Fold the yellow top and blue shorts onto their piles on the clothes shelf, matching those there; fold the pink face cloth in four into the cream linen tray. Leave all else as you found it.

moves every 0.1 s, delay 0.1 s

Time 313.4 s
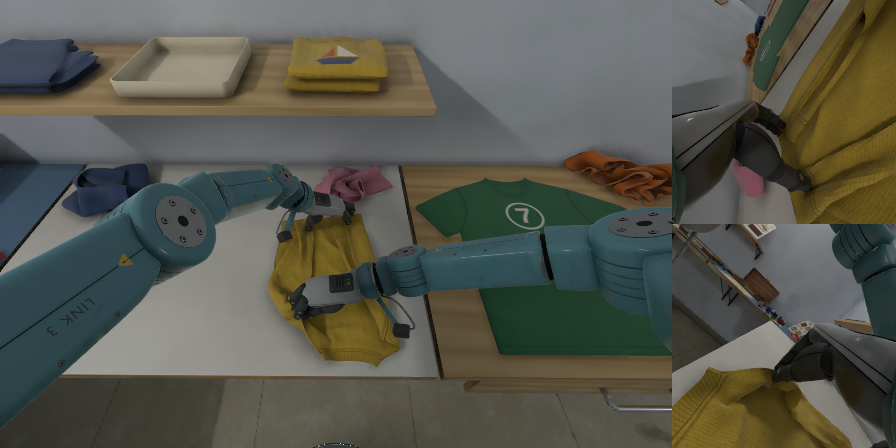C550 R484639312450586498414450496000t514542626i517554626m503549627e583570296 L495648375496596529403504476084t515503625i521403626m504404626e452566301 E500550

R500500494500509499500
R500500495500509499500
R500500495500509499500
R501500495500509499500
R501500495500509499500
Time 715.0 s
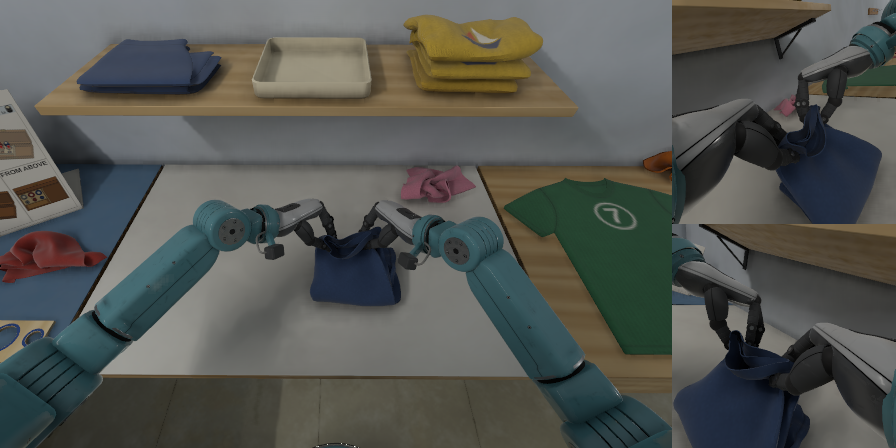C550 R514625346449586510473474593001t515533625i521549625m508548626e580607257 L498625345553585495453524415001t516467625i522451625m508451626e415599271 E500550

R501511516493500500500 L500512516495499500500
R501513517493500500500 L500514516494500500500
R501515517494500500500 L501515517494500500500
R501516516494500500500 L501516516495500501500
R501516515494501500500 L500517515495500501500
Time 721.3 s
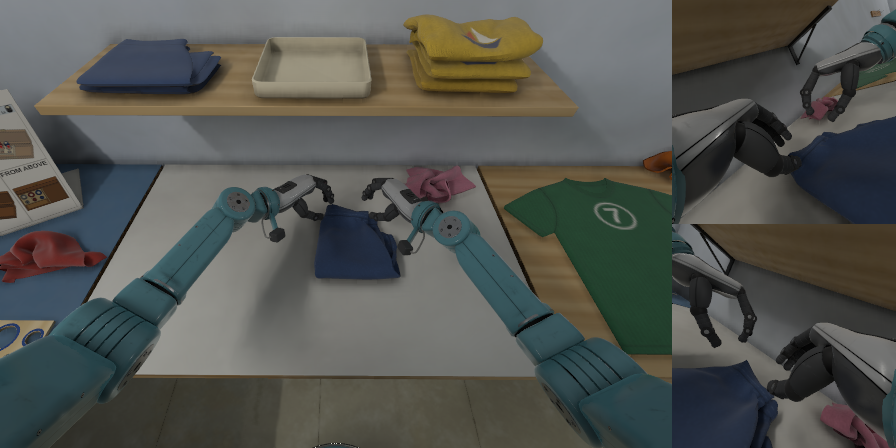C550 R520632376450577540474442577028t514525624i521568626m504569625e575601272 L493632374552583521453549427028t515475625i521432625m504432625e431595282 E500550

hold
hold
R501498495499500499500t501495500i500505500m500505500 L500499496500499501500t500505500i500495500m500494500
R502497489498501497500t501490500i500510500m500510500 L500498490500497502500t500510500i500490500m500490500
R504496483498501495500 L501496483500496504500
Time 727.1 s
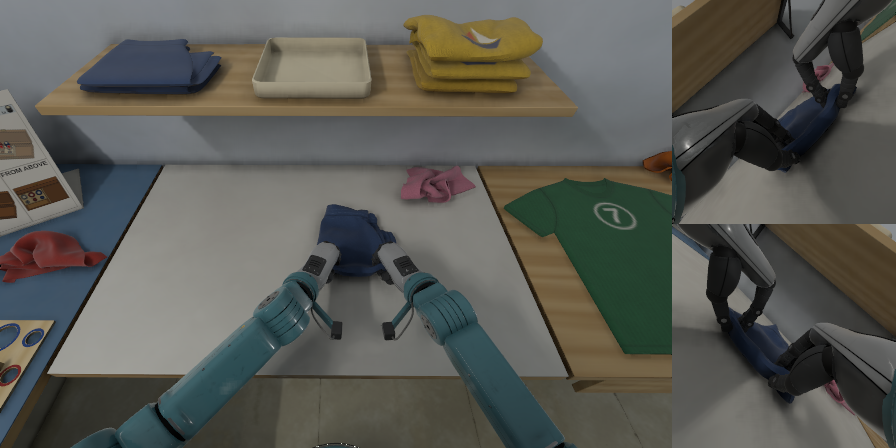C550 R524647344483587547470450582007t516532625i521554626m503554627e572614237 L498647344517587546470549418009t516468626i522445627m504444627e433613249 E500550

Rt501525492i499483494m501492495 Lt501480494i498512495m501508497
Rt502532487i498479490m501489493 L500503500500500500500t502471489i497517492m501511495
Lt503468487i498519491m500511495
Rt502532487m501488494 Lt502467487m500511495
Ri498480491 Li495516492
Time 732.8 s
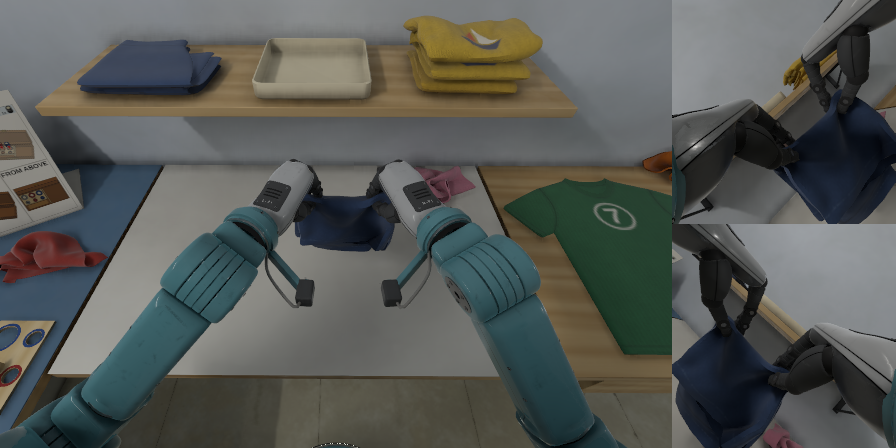C550 R516587337477574563475433570004t516533625i522552626m505552627e573612248 L491587337523574563474567430003t515466625i522449626m503448626e422609257 E500550

R500478499e495480497 L500477499e510483492
R500473500e495478500 L499473500e511480495
R500474500e496478501 L500474500e509480496
R500477500e497478499 L500477500e506480496
R500479500e498478498 L500479499e505480495
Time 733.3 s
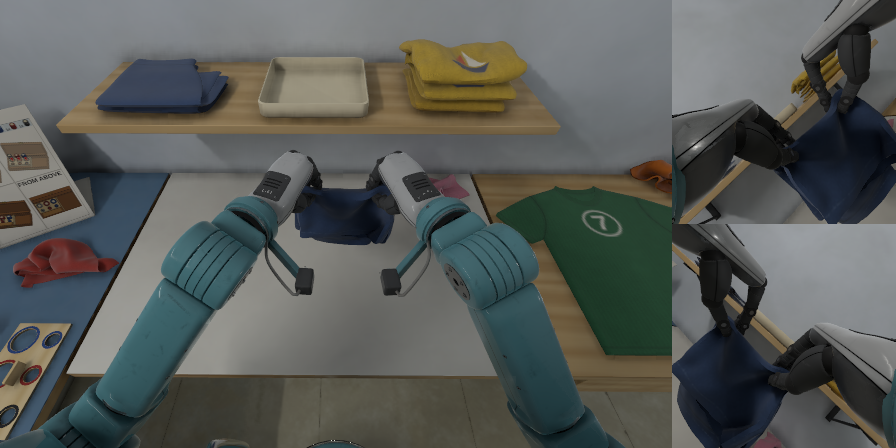C550 R516585340477574563475433570004t516533625i522552626m505552627e570613251 L491585340523574563474567431003t515466625i522449626m503448626e427611257 E500550

R500479500e499478498 L500479500e505480495
R500478500e499478498 L500479500e505479496
R500478500e498478498 L500478500e504479496
R500479500e498478497 L500478500e504479496
R500480500e499478497 L500479500e504479496
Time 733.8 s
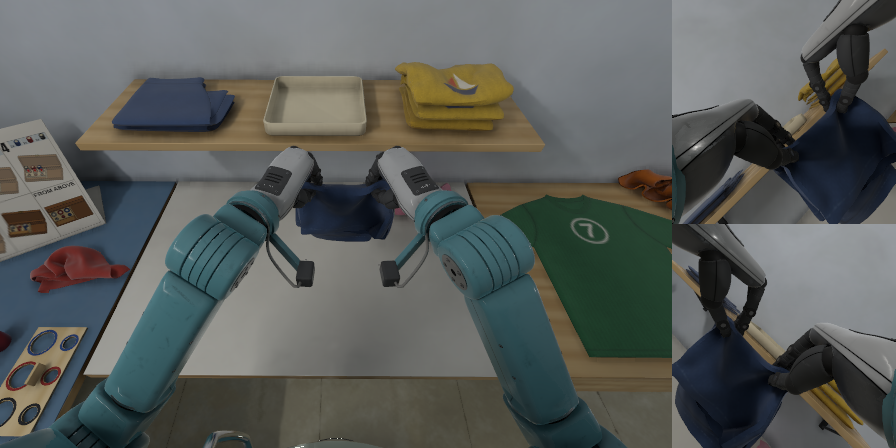C550 R516585343477574563474433570004t516533625i522552626m505552627e569613252 L491585343523574563474567431003t515466625i522449626m503448626e430611257 E500550

R500479500e499478498 L500479500e504479496
R500479500e498478498 L500479500e504479496
R500479500e498478498 L500479500e505479496
R501479500e498478498 L500479500e505479496
R501481500e498479497 L500481500e505480495
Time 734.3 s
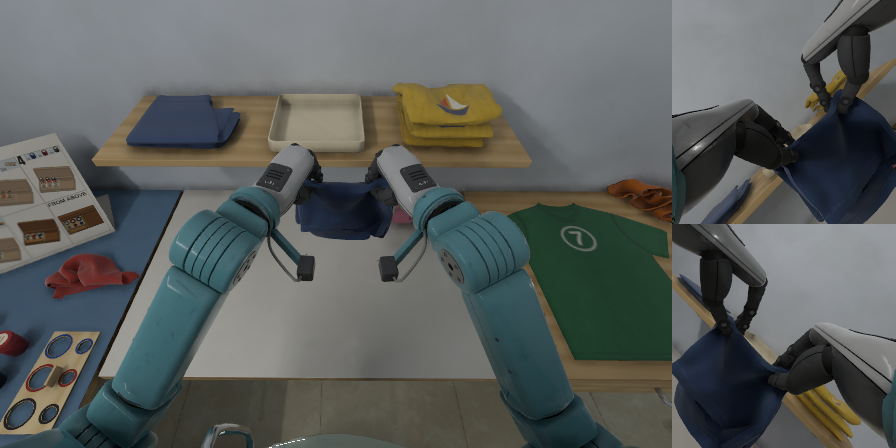C550 R516586345477574563474433570004t516533625i522552626m505552627e569613253 L491585345523574563474567430003t515466625i522449626m503448626e432612257 E500550

R500485500e499480494 L500486500e504481492
R499492500e499488495 L500492500e505489493
Re499496498 Le504497496
L500500500
hold
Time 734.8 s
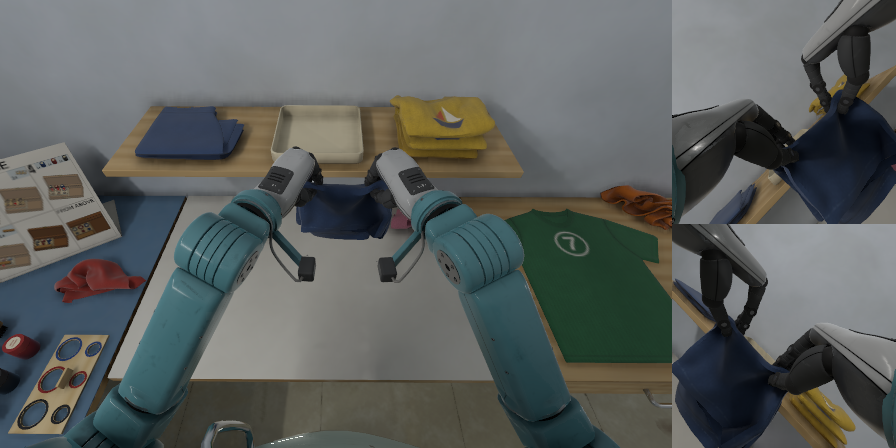C550 R516588345477574563475433570004t516533625i522552626m505552627e568612252 L491587346523574563474567431003t515466625i522449626m503448626e434611255 E500550

hold
hold
hold
hold
hold
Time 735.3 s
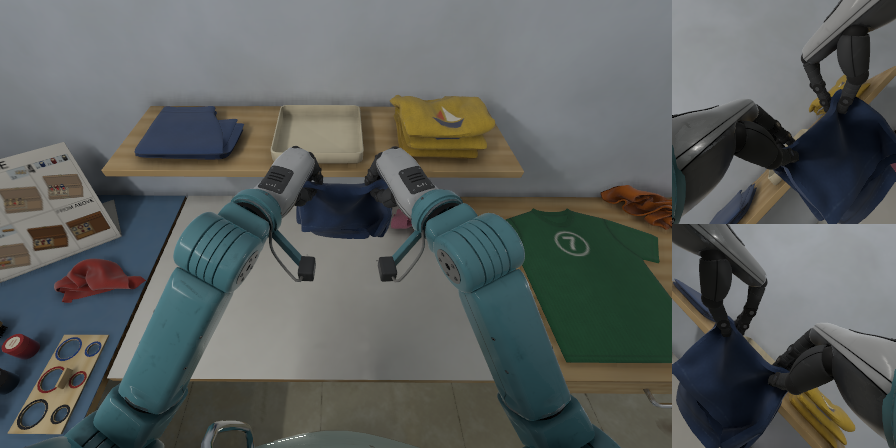C550 R516587345477574563475433570004t516533625i522552626m505553627e568612252 L491587345523574563474567431003t515466625i522449626m503448626e434611255 E500550

hold
hold
hold
hold
hold
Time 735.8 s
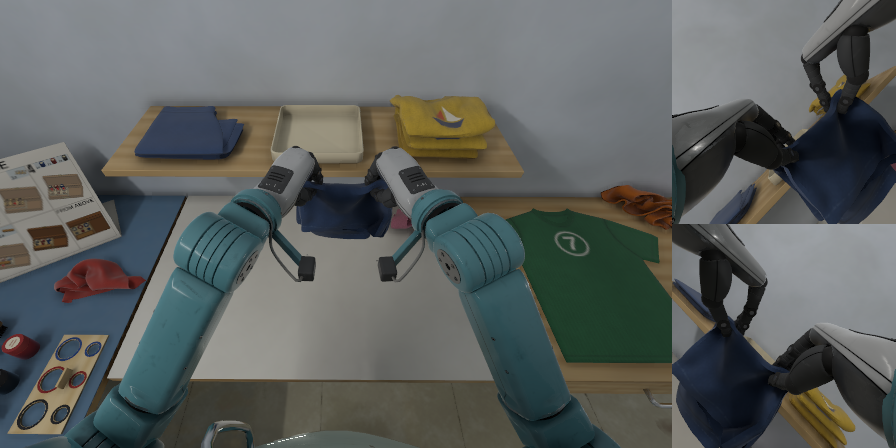C550 R516587345477574563475433570004t516533625i522552626m505552627e568612252 L491587345523574563474567431003t515466625i522449626m503448626e434611255 E500550

hold
B501505500
B504515500
B508528500
B512539500
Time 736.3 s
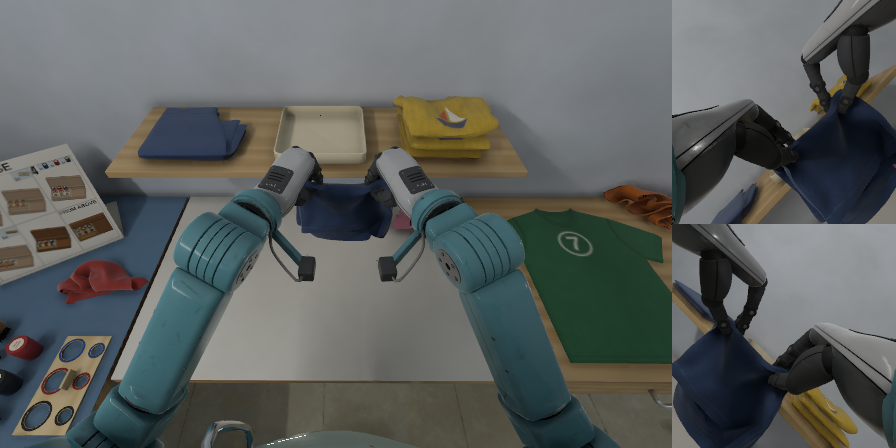C550 R516587346477574563475433569004t516533625i522552626m505553627e568612252 L490587346522574563474567431003t515466625i522449626m503448626e435611255 E500550

B514547499
B516554499
B517558500
B518560500
B518560499
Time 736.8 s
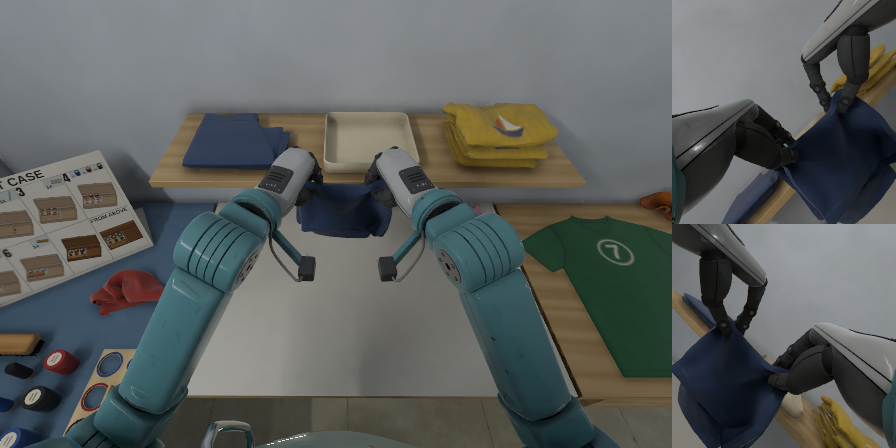C550 R516587345477574563475433570004t516533625i522552626m505553627e571612251 L491587345523574563474567431003t515466625i522449626m503448626e438611254 E500550

B517557499
B515552500
B513545500
B511536500
B508525499
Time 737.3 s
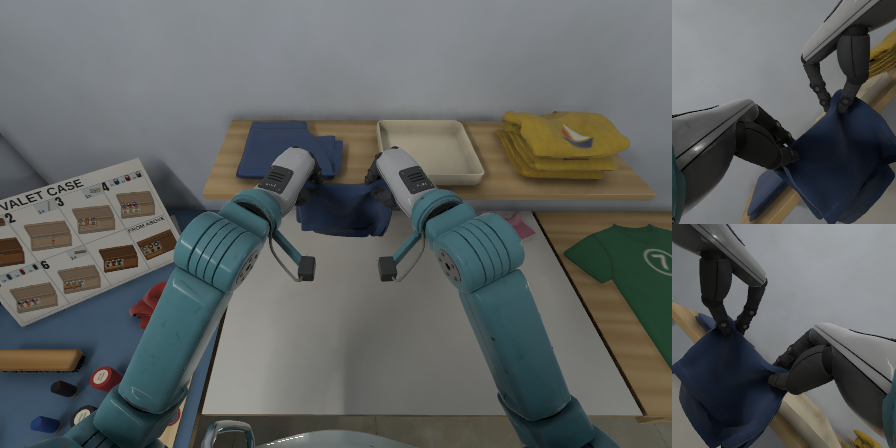C550 R516587345477574563474433570004t516533625i522552626m505553627e568612252 L491587345523574563474567431003t515466625i522449626m503448626e435611255 E500550

B504514500
hold
hold
hold
hold
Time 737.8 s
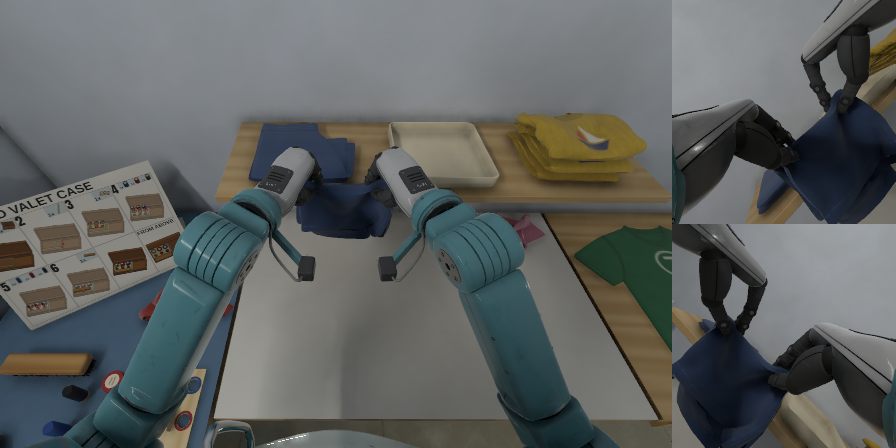C550 R516587345477574563475433570004t516533625i522552626m505553627e567612252 L491587345523574563474567431003t515466625i522449626m503448626e434611255 E500550

hold
hold
hold
hold
hold
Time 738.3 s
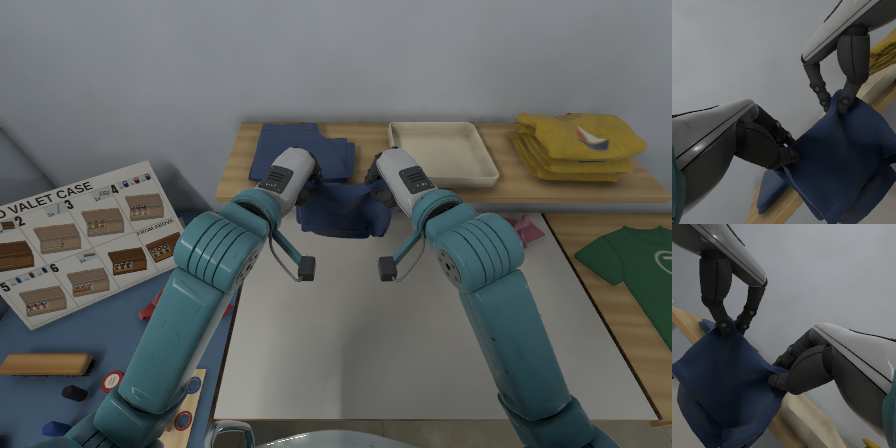C550 R516587345477574563475433570004t516533625i522552626m505553627e568612252 L491587345523574563474567431003t515466625i522449626m503448626e434611255 E500550

hold
hold
hold
hold
hold
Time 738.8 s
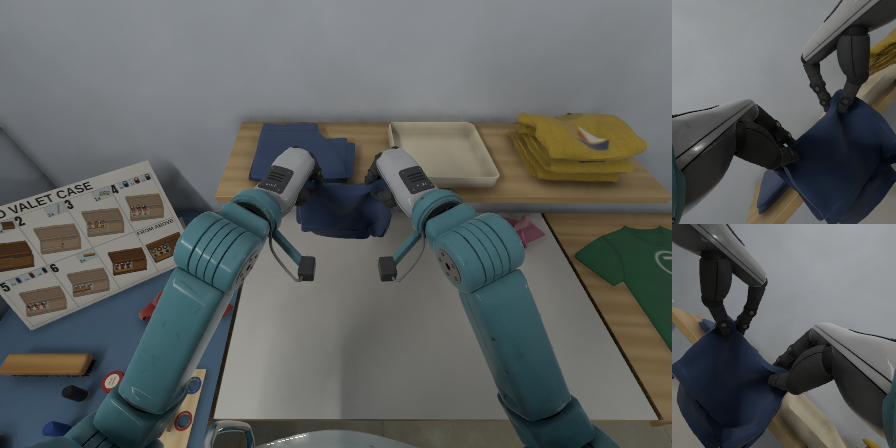C550 R516587345477574563475433570004t516533625i522552626m505553627e568612252 L491587345523574563474567431003t515466625i522449626m503448626e434611255 E500550

R499496500 L499496500
R498492500e504497508 L498492500e493497508
R497489500e507496512 L497489500e490495512
R497487500501500500500e507495514 L497487500501500500500e489494513
R496484500e507494517 L496484500e488493516
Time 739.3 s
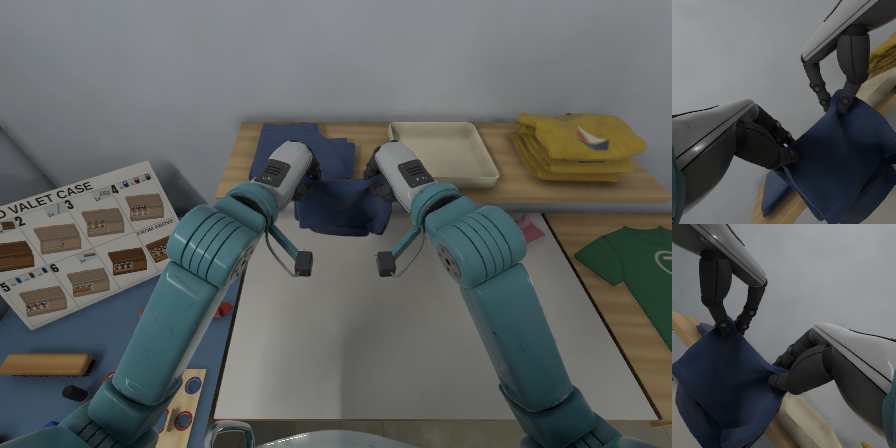C550 R515585345477574563474433569004t516533625i522552626m505553627e569611255 L490585345523574563474567431003t515466625i522449626m503448626e432610258 E500550

R496481501e508491521 L495481501e486490519
R495479502501500501500e508489524 L494479501501500499500e489490518
R494478502e506488525 L494478502
R493476502501499500500e500488525 L492476502
R492474502501499500500e498486526 L492474502501500500500
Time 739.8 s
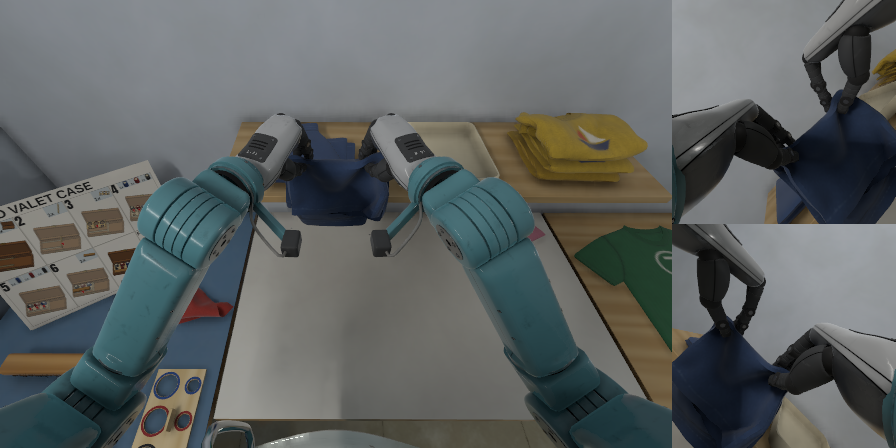C550 R513574346477573564475432569004t516533625i522552626m505553627e572606266 L487574346523573564475568432003t515466625i522449626m503448626e427606266 E500550

R490474503e500482528 L490474504
R490474506501500501500e502479530 L490474506501499499500
R489473510e500476531 L489472510
R489472514501500500500e499473532 L489472513501500499500
R488474517501500500500e499471530 L488474517
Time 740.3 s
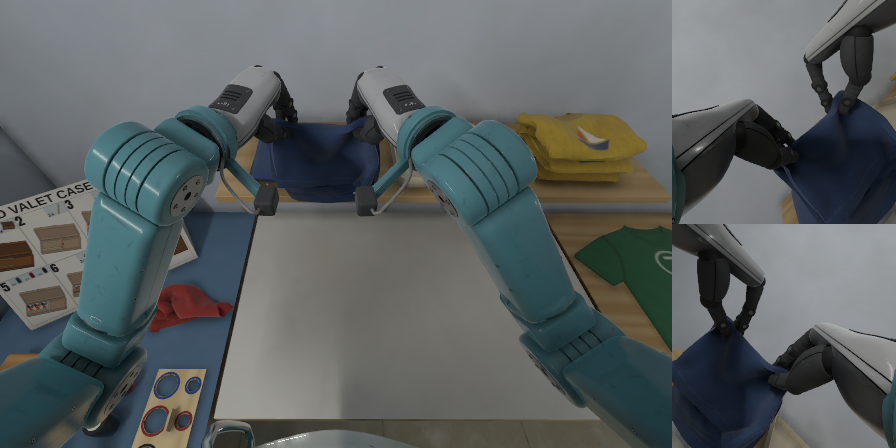C550 R507560350476572565475430567004t516533625i522552626m505553627e572596281 L482559350524572566476570432003t515466625i522449626m503448626e426600276 E500550

R488478519e500472526 L488479519501500500500t503469487
R490484521501500501500e501476520 L489484521
R490490522e500482515 L489490522501500500500
R490495524e500483512 L490495524
R490497525e500482512 L490497526
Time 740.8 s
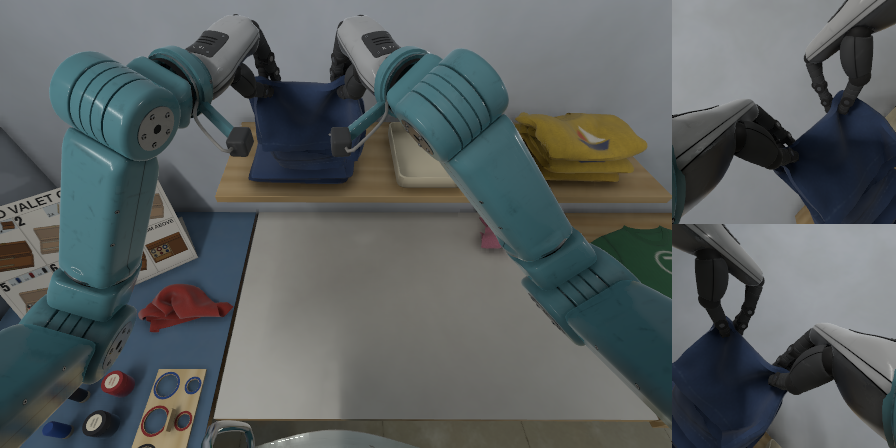C550 R502551361476571566476430567004t516533625i522552626m505553627e571583293 L476551360524571566476570433003t515466625i522449626m503448626e424592285 E500550

R491498527e500481512 L490497527
R491499529e501480512 L491498529
R492498531e497481511 L491498530
R493498531 L492499531
R494499530 L493500530
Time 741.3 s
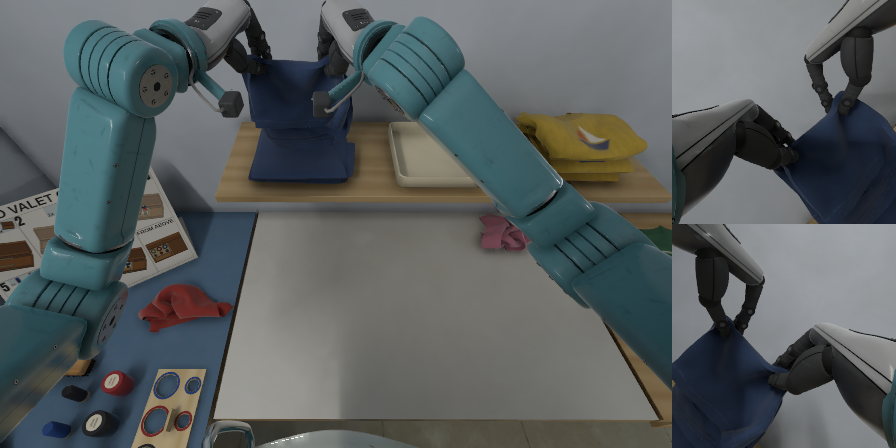C550 R497550376476571566476430567004t516533625i522552626m505553627e571573300 L471550375524571566476570433003t515466625i522449626m503448626e422586289 E500550

R495500530 L495500530
R496500529 L496500529
R496501529 L496501529
R496502528 L496502529
R497503527 L497503528
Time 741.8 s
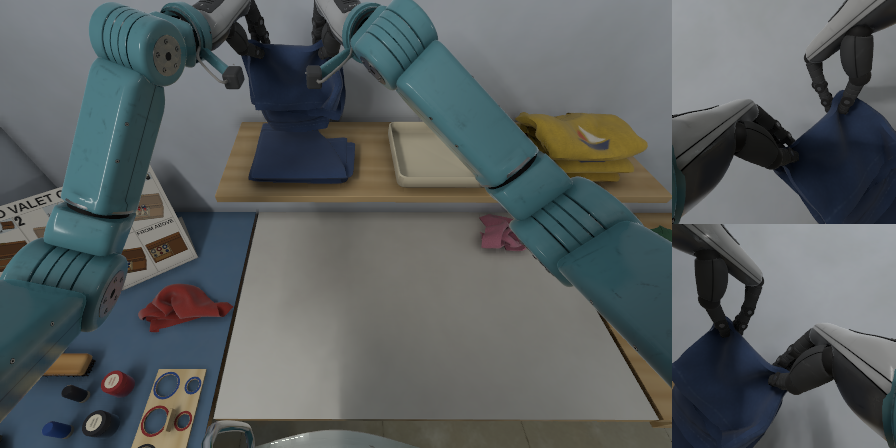C550 R494550392476571566476430567004t517533625i522552626m505553627e564567303 L469550391524571566476570433003t515466625i522449626m503448626e423580295 E500550

R498503526 L497503525
R498503524 L498503523
R499504521 L498503521
R498503518 L499503519
R499503516 L500503516
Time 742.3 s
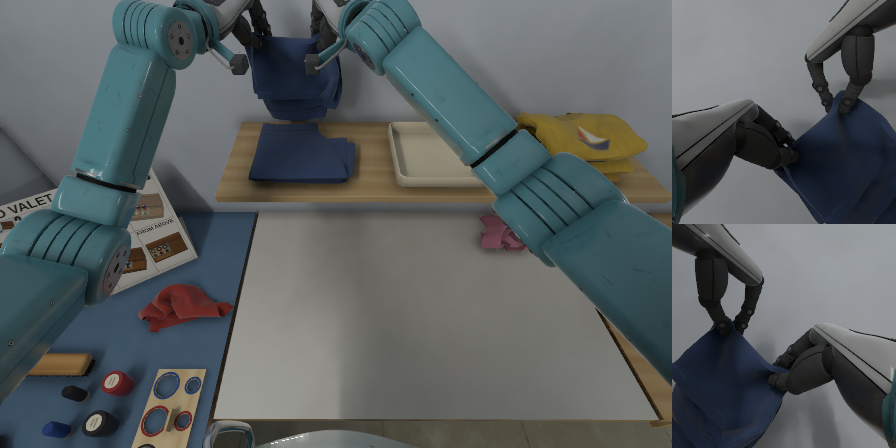C550 R493552403475571566476430567004t517533625i522552626m505553627e558561305 L467552403524571566476571433003t515466625i522449626m503448626e426573299 E500550

R499502514 L500503514e500489505
R500503511 L499502511e497489504
R500502508 L498502508e497491503
R500501505 L500500504e499495502
L500500502
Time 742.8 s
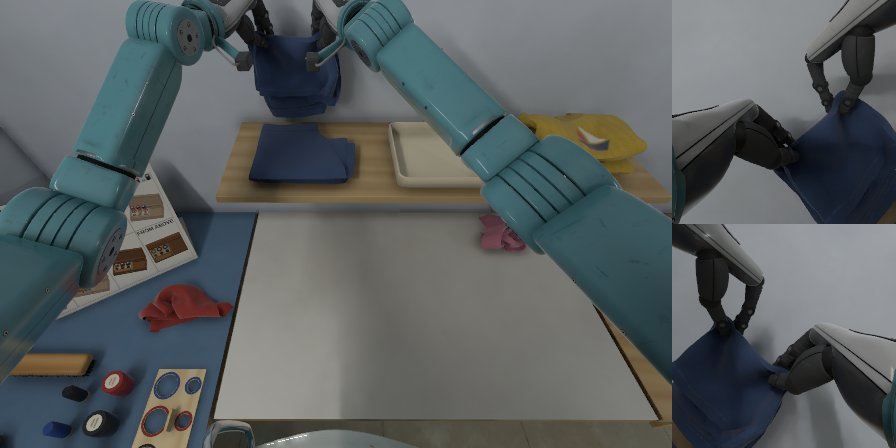C550 R493554411475571566476429567004t517533625i522552626m505553627e553556306 L467554410524571566476571433003t515466625i522449626m503448626e427568302 E500550

hold
hold
hold
hold
hold
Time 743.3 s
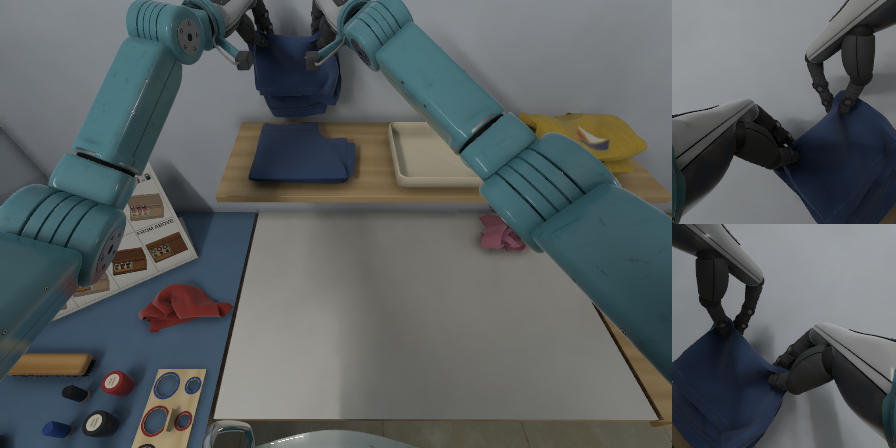C550 R493554411475571566476429567004t517533625i522552626m505553627e552556306 L467553411524571567476571433003t515466625i522449626m503448626e426567302 E500550

L501500499
hold
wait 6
R500500502e501495501 L500500503
R500501506e499490502 L500500506
R500502508e496488502 L500501508
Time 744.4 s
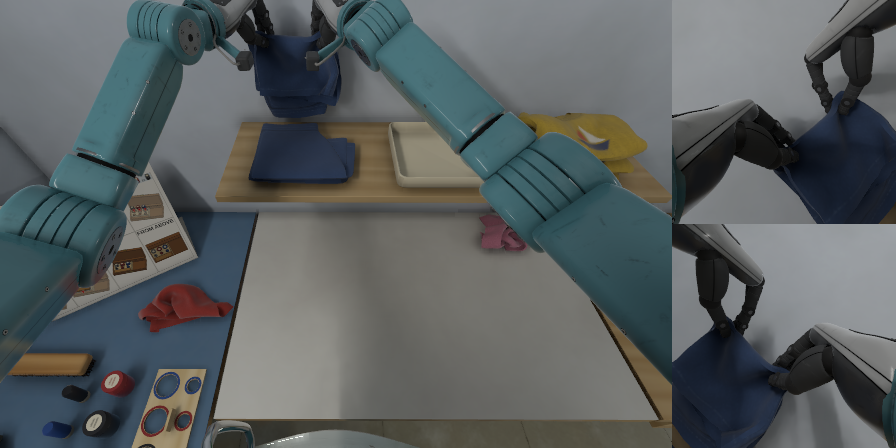C550 R493554411475571566476429566004t517533625i522552626m505553627e553555307 L467554411524571566476571433003t515466625i522449626m503448626e427567302 E500550

R500503508 L499502509
R500502508 L499503508
R500504506500500499500 L499505506
R500506503e499496500 L500507503
R500509499e504500502 L500509499
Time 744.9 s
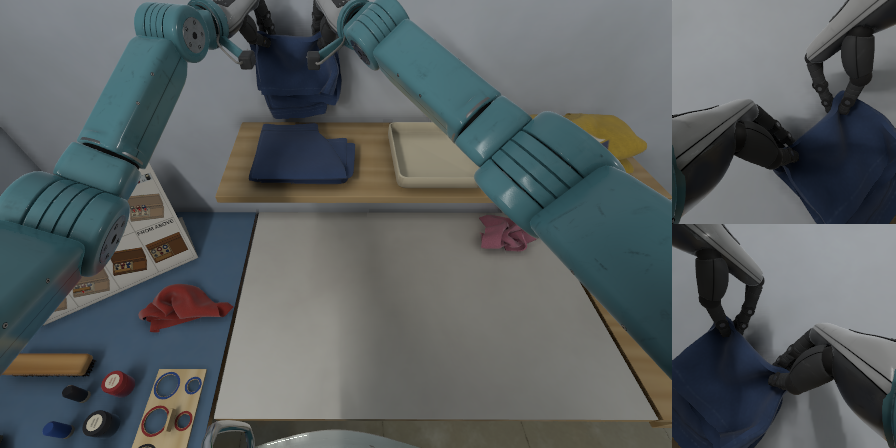C550 R493555415476571566476430567004t517533625i522552626m505553627e549550307 L467555415524571566476571433003t515466625i522449626m503448626e428564303 E500550

R501512496e509505501 L501512495499500500500
R500514493499500499500e511508499 L500513493
R500516491498500499500 L500516491498500500500
R500516491 L500516491
R500515491499500500500 L500515491499500501500
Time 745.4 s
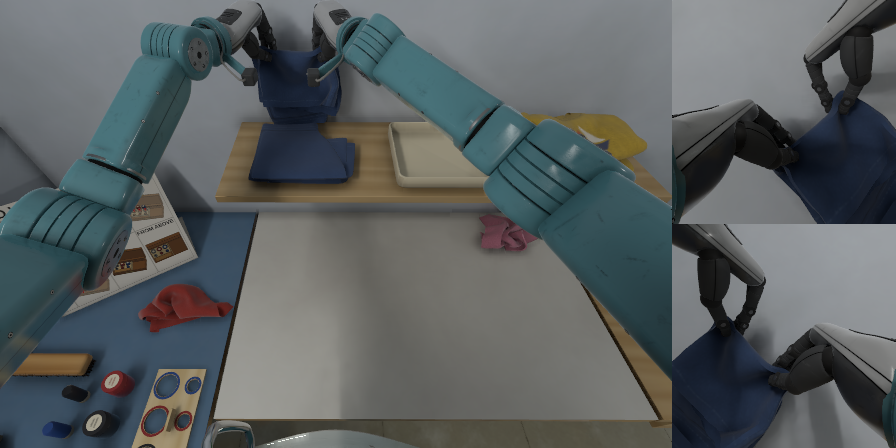C550 R493562413477572565475431567004t517533625i522552626m505553627e553553307 L467562413524572565476570432003t515466625i522449626m503448626e427569301 E500550

R500515490498500500500 L500515491499500501500
R501515490498500499500 L500514490498500501500
R500515490 L500515489
R500515489498500499500 L500515489498500500500
R500514489 L500514489498500500500
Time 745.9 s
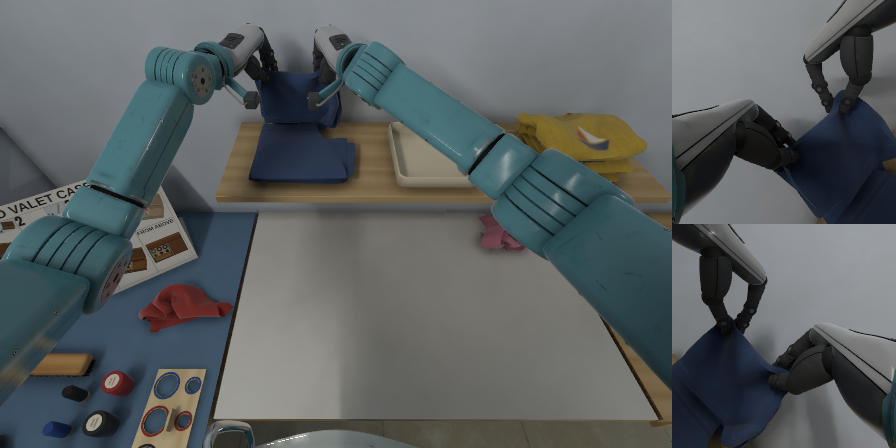C550 R493569408477574564474432569004t517533625i522552626m505553627e557560306 L467569408523574564475568431003t515466625i522449626m503448626e426576298 E500550

R500513489 L500514489498500501500
R500514489498500500500 L500514489
R500514489498500499500 L500514489499500501500
R500514488498500499500 L501513488498500500500
R500513488 L500513488498500500500
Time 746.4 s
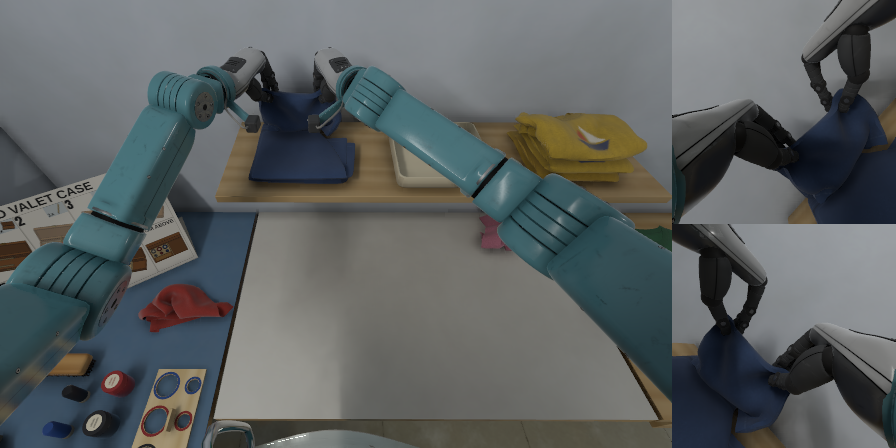C550 R493577402478576561474435571004t517533625i522552626m505552627e561566303 L467577402522576562474565429003t515466625i522449626m503448626e424582293 E500550

R500513488498500500500 L500513488498500501500
R500513488498500499500 L500513488
R500512487498499499500e508506497 L500512487498500501500
R500512486498499499500e509506496 L500511487
R500511486e507508496 L501511486498501500500
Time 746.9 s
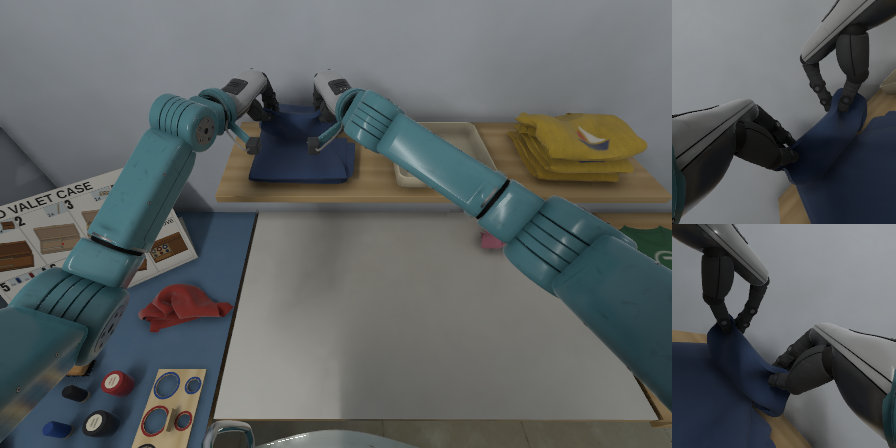C550 R493584395479578559473437573004t517533625i522552626m505552627e564572301 L467584395521578559474563427003t515466625i522449626m503448626e422588288 E500550

R500511486498500499500 L501512486498501500500
R500511486 L500511486498500501500
R500510485498500500500 L500510485498500501500
R500510485498500500500 L500509485498500501500
R500508485498500499500 L500508485498500500500
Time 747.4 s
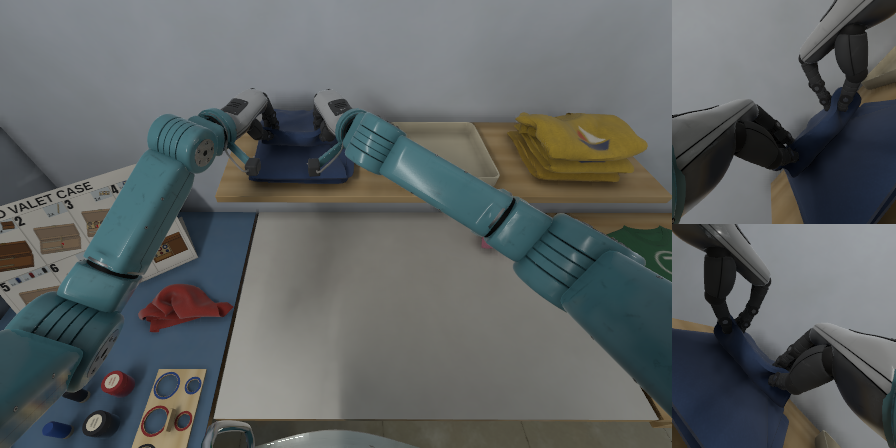C550 R493590387479580556472440575004t517533625i522552626m505552627e568576298 L467589387520580557473560425003t515466625i522449626m503448626e420593282 E500550

R500508486498500499500 L500508486498500500500
R500507487 L501508487
R500506488499500499500 L501506488498500501500
R499506489498500499500 L500505489
R499505491 L500504491
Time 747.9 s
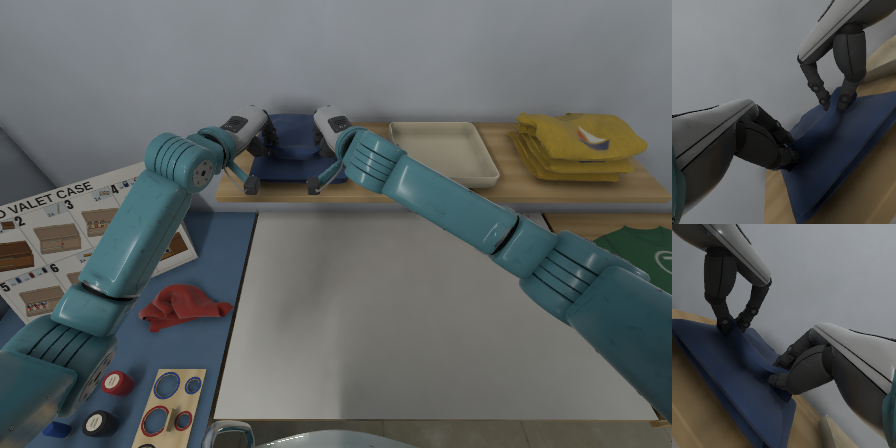C550 R493594380480582554472442576004t517533625i522552626m505552627e570580296 L468594380520582554472558423002t515466625i522449626m503448626e419597277 E500550

R499504492 L500505492499500500500
R500503492499500500500 L500504492
R501503493 L500503493499500500500
R500503495 L500503495
R500502497 L500502497
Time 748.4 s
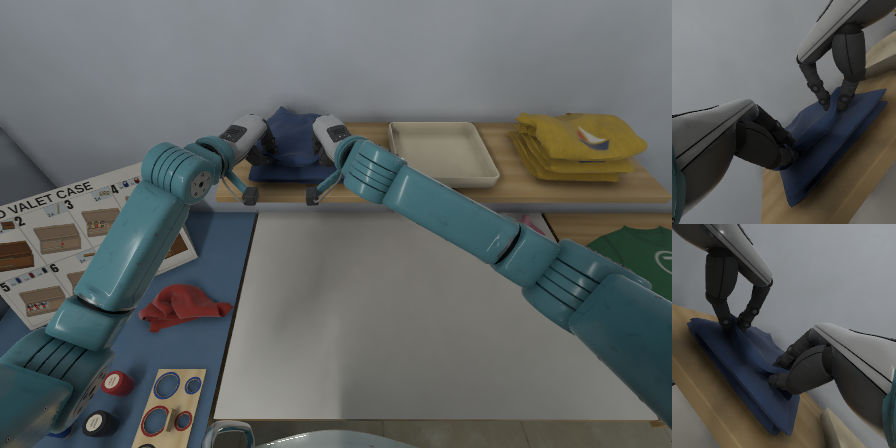C550 R493595376481583553471444578004t517533625i522552626m505552627e571582294 L467595376519582553472557422002t515466625i522449626m503448625e418599274 E500550

hold
hold
hold
R500501499 L500501499499500501500
R499500498499500499500 L500500498
R499500496 L499499496
